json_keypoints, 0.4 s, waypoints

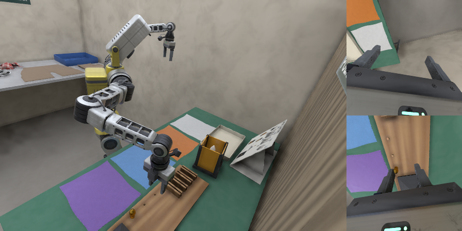R 92 -658 1013, 0 0 -100, 51 -86 0, 48. L 453 190 1312, 0 0 -100, 0 100 0, 110. Base. Camera -99 -1059 1596, 41 76 -50, 91 -41 13
{"right": {"points": [91.3, -658.9, 1132.7, 74.4, -629.1, 1012.7, 109.5, -687.7, 1012.6]}, "left": {"points": [452.7, 190.3, 1432.5, 452.6, 255.2, 1312.4, 452.8, 125.2, 1312.5]}, "base": [0.0, 0.0, 0.000]}

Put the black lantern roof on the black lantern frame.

{"right": {"points": [16.0, -705.8, 1125.8, -0.4, -675.7, 1005.8, 32.6, -735.4, 1005.7]}, "left": {"points": [453.1, 190.3, 1432.2, 453.0, 255.3, 1312.2, 453.2, 125.3, 1312.2]}}
